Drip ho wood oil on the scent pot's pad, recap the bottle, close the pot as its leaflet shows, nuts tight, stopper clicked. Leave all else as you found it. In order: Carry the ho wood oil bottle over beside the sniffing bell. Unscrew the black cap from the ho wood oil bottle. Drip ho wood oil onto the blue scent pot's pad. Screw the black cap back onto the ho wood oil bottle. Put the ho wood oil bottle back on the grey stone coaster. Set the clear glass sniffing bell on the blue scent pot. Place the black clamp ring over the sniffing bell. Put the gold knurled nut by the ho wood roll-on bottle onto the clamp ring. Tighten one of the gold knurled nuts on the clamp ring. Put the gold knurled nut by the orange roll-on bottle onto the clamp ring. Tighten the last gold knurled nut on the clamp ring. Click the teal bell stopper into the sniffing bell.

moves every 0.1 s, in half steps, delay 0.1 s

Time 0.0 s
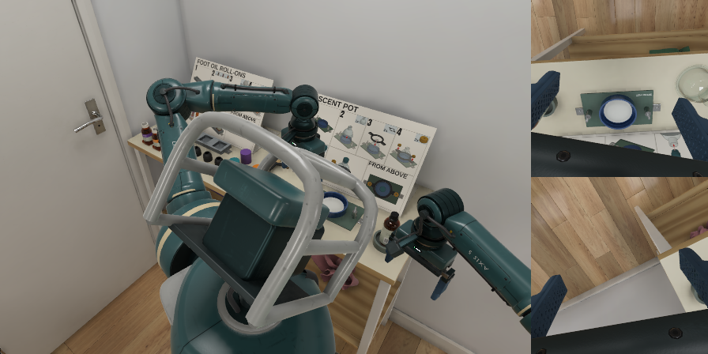C539 R576669371500600500441499581110e604624301 L517646432501600500440500580110e443591433

hold
E510500
E535499
E567498
E594497
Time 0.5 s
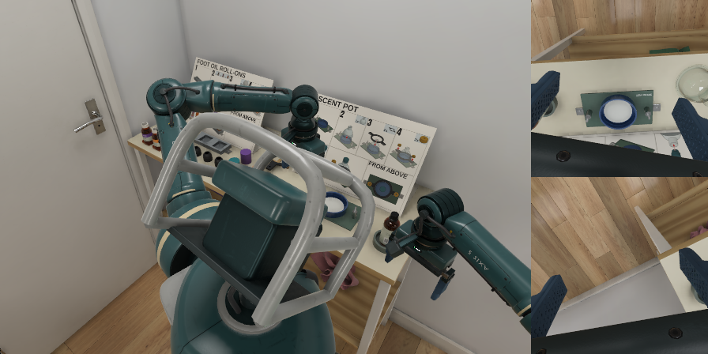C539 R576669371500600500441499581110e604624301 L517646432501600500440500580110e443591433

E606496
E598496
E571497
hold
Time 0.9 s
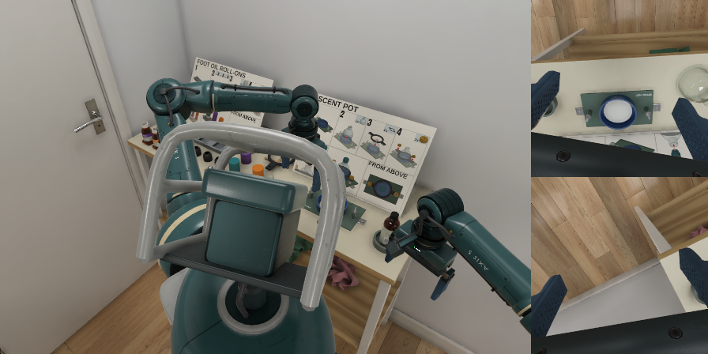C539 R576669371500600500441499581110e604624301 L517646432501600500440500580110e443591433

hold
hold
hold
hold
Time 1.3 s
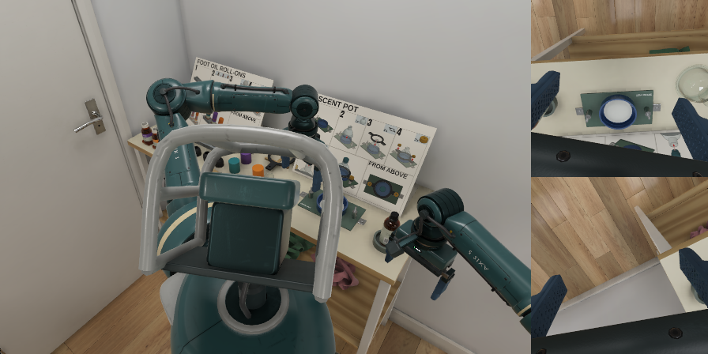C539 R576669371500600500441499581110e604624301 L517646432501600500440500580110e443591433

hold
hold
E491501
E467502
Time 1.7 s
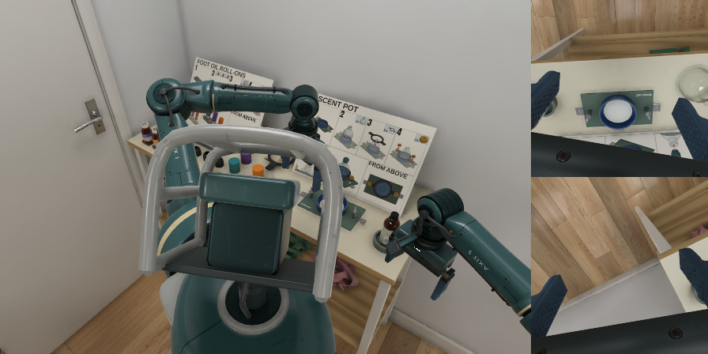C539 R576669371500600500441499581110e604624301 L517646432501600500440500580110e443591433

E436503
E411504
E405504
E422503
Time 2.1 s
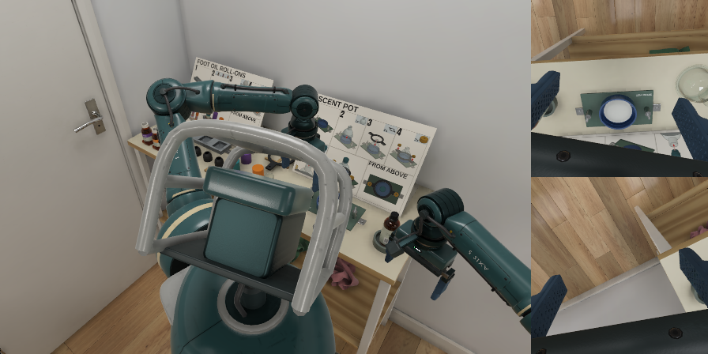C539 R576669371500600500441499581110e604624301 L517646432501600500440500580110e443591433

E452502
hold
hold
hold
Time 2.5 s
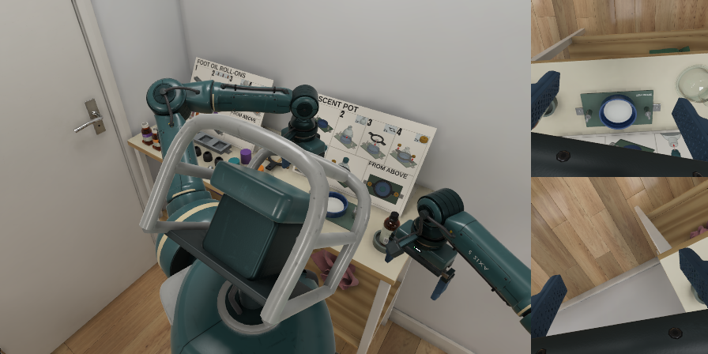C539 R576669371500600500441499581110e604624301 L517646432501600500440500580110e443591433

hold
hold
hold
E505500
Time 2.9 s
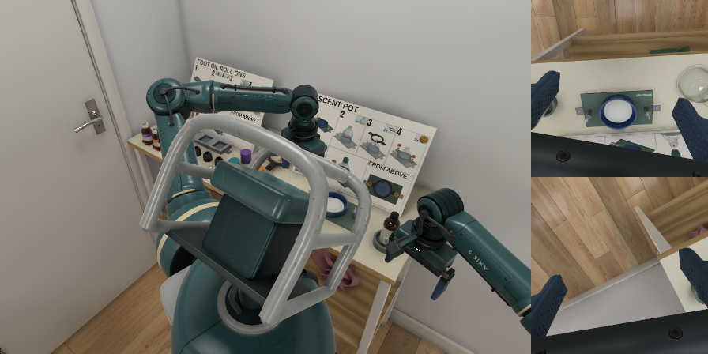C539 R576669371500600500441499581110e604624301 L517646432501600500440500580110e443591433

E524500
E551500
E571500
E572500
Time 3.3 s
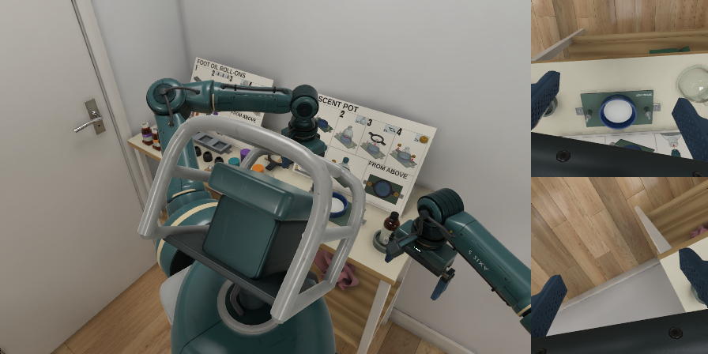C539 R576669371500600500441499581110e604624301 L517646432501600500440500580110e443591433

E551500
hold
hold
hold
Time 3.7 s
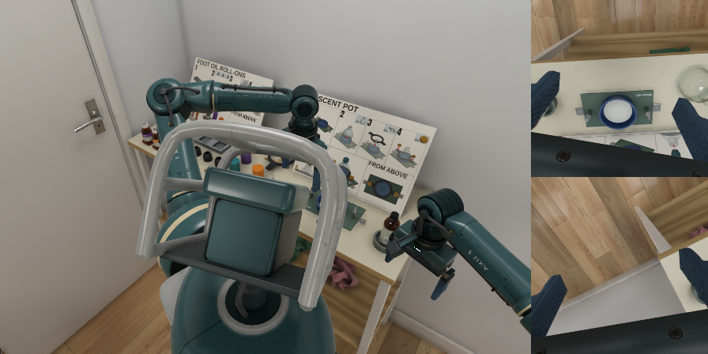C539 R576669371500600500441499581110e604624301 L517646432501600500440500580110e443591433

hold
hold
hold
hold
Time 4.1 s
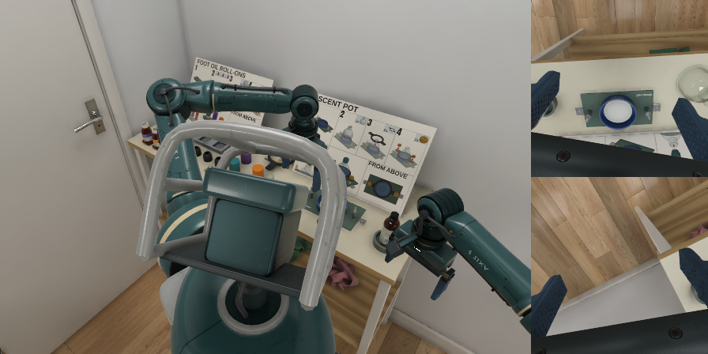C539 R576669371500600500441499581110e604624301 L517646432501600500440500580110e443591433

hold
L499498503499500498500
L496496508501502496500
L496494512500502494500e482506497
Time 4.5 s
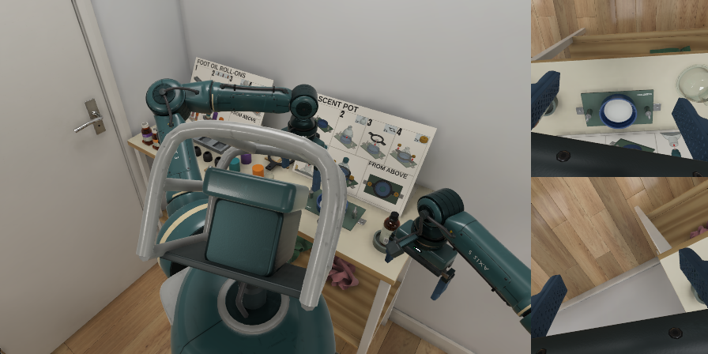C539 R576669371500600500441499581110e604624301 L517646432502600500440501580110e442591433

L494492515499504492500e480506496
L494490519498506488500e472510497
L492490521499506485500e468516498
L490488522501506485500e465520497
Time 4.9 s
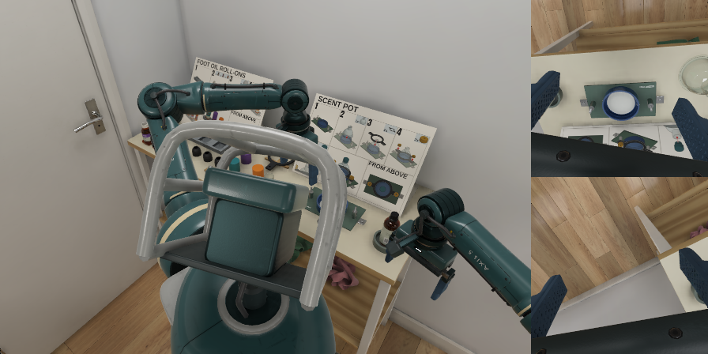C539 R576668371500600501441499581110e604624301 L516644436509600499444506582110e437593433

L489488525501508483500e463524497
L490488527499512479500e460530499
L490488528501514477500e460536499
L492488528503514476500e461540498
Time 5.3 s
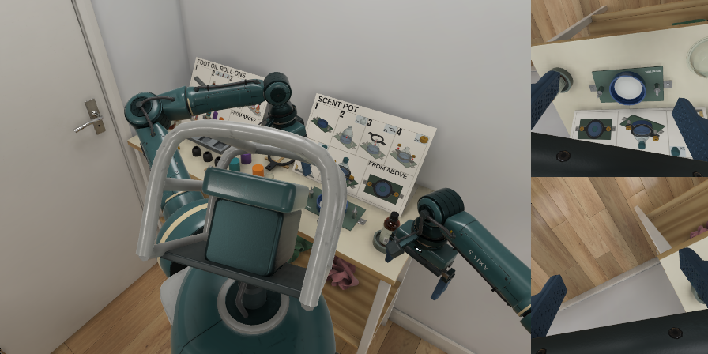C539 R576668371500600501441499581110e604624301 L514642441524597497452514586110e429599432

L494490525502516474500e464546499
L497490524503518472500e467552502
L502492525507520470500e472558505
L509492520508524468500e481560506
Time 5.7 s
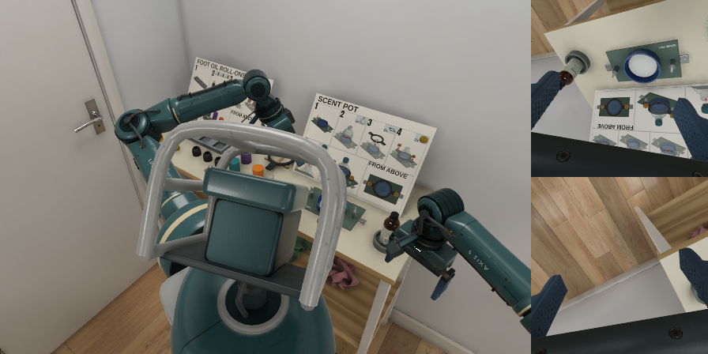C539 R576668371500600501441499581110e604624301 L513639447544590495468521592110e420610432

L516492516508526468500e486566509
L523492513512528467500e496570512
L532490508513530464500e503574516
L540486501517534463500e516572518
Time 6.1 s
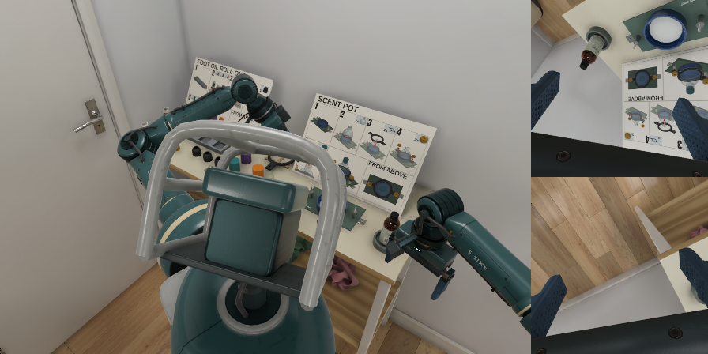C539 R576669371500600501441499581110e604624301 L517638450564576490494518598110e417624434

L551484494522536463500e528568522
L558482485522536465500e540560525
L566480476525540467500e553554527
L569484467528542470500e557546525
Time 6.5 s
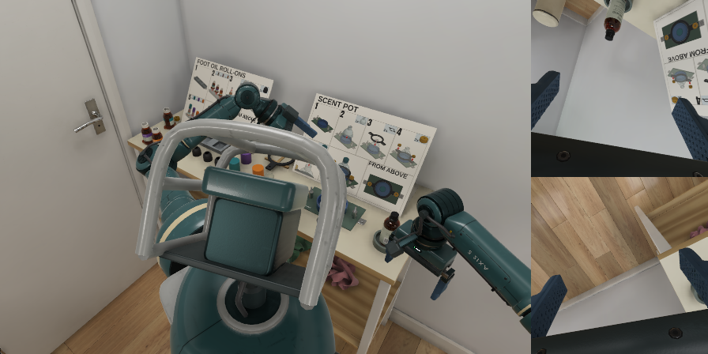C539 R576669371500600500441499581110e604624301 L529634447578559480525500597110e423639439

L568490458531544473500e563530524
L568502450534546480500e564518523
L562514446534548487500e568504522
L556524446535548492500e565496518
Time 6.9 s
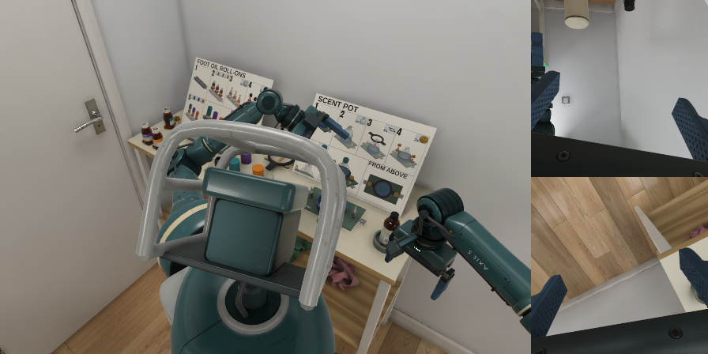C539 R576669371500600500441499581110e604624301 L545633437578551464555471579110e438647445

L547530444535548497500e560484516
L539534447535548499500e555474513
L536536448538548500500e556472511
L531536454536546501500e551464508
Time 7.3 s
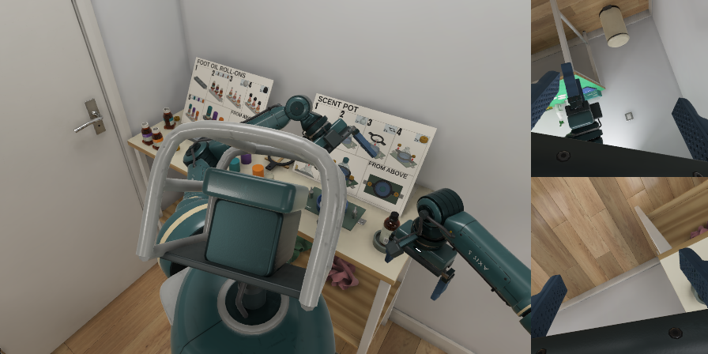C539 R576669371500600500441500581110e604624301 L555640424563561453577452542110e452644448

L524534458536546501500e548460505
L518532465537546503500e546458504
Re500502500 L513532470537546503500e544452500
L508532479535544505500e541452497
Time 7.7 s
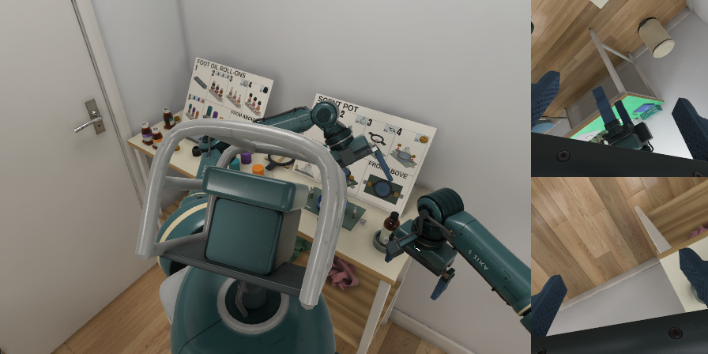C539 R576669371500600500441499581110e604624301 L560647415545576453585448497110e463635449

L504528486535540505500e538450494
L500524494534538506500e531450492
L497522503530536507500e526448489
L495518510530532507500e521444487
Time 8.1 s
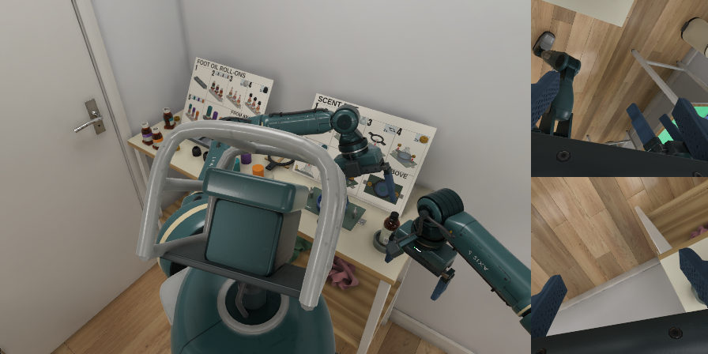C539 R576669371500600500441499581110e604624301 L560653413528589463580457458110e471624448

L492514515528530508500e518448485
L491510518527528510500e518454485
L490508522525524511500e514456485
L489504525522522510500e510460484
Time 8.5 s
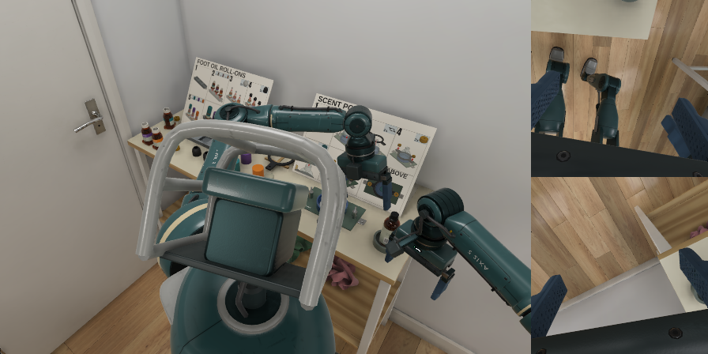C539 R576668371500600500441499581110e604624301 L559656417515597478569474433110e476613445

L487502525520520508500e506464485
L487500523518516509500e504468486
L489496523515514508500e504470486
L490496522513510506500e502474487
